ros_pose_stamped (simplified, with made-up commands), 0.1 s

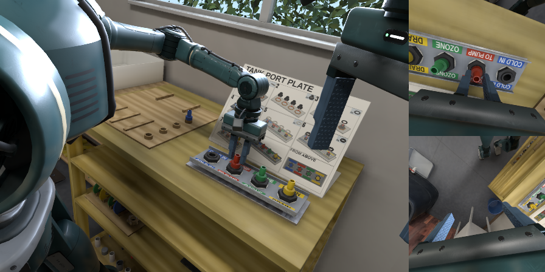R 383 -291 1224, 0 0 -100, 0 100 0, 110. L 484 183 934, 0 0 -100, -67 74 0, 27. Base. Camera 198 -449 1341, 24 85 -46, 97 -20 13
right_pose: {position: {x: 0.3827, y: -0.2906, z: 1.2241}, orientation: {x: 0.000, y: 1.000, z: 0.000, w: 0.000}}
right_gripper: {position: 0.1100}
left_pose: {position: {x: 0.4841, y: 0.1831, z: 0.9345}, orientation: {x: 0.359, y: -0.933, z: 0.002, w: 0.002}}
left_gripper: {position: 0.0268}
base: {forward: 0.0000, left: 0.0000, turn_left: 0.000}

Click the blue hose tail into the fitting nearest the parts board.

right_pose: {position: {x: 0.3826, y: -0.2907, z: 1.2241}, orientation: {x: 0.000, y: 1.000, z: 0.000, w: 0.000}}
left_pose: {position: {x: 0.4824, y: 0.1934, z: 0.9621}, orientation: {x: 0.359, y: -0.934, z: 0.003, w: 0.001}}
base: {forward: -0.0001, left: 0.0000, turn_left: 0.000}
